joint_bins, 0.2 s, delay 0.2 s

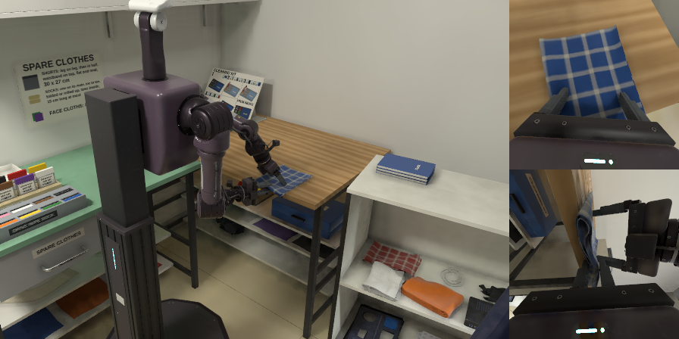R joints 1 -3 -48 65 70 7 -70, 524 -100 809, 94 -35 -3, 3 -1 100, 19. L joints 80 1 -114 67 -39 -25 -48, 600 -88 819, 52 -20 -83, -35 -94 0, 96. Torso joints 751. Base. Camera -749 -1068 1661, 70 57 -43, 64 -77 2

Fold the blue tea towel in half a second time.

128 127 129 125 128 129 130 10 128 128 128 128 128 128 128 222 128 128 128 128
